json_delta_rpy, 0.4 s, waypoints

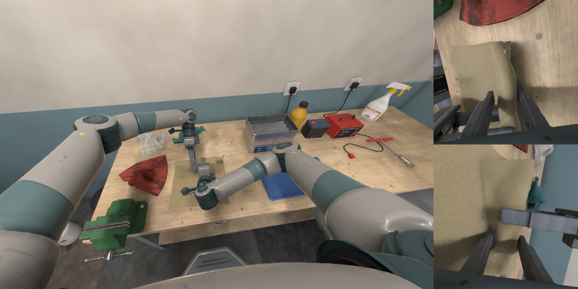R 566 -3 944, 87 0 -50, 50 0 87, 49. L 568 49 938, -51 0 -86, 86 1 -51, 47. Base. Head -8 48. Camera 136 -11 1580, 66 -9 -75, -14 -99 0

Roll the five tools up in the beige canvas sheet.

{"right": {"position": {"x": -0.6, "y": 0.1, "z": 1.7}, "rotation": {"roll": 0.2, "pitch": -0.1, "yaw": 0.0}, "grip": 0.34}, "left": {"position": {"x": -0.1, "y": -0.1, "z": 0.2}, "rotation": {"roll": -0.1, "pitch": -0.3, "yaw": 0.0}, "grip": 0.32}, "base": {"forward": -0.4, "left": 0.0, "turn_left": 0.0}}
